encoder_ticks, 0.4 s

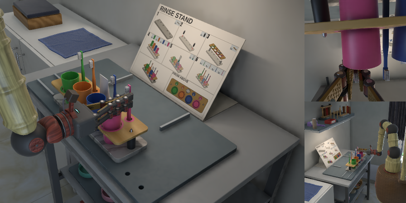R joints 78 27 52 89 121 83 12, 389 -539 993, 94 -33 -2, 33 94 3, 9. Torso joints 262. Base. Camera -259 -968 1519, 73 39 -56, 49 -87 5
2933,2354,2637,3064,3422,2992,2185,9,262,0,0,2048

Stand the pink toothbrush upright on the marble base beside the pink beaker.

2934,2345,2653,3053,3421,2989,2189,22,262,0,0,2048
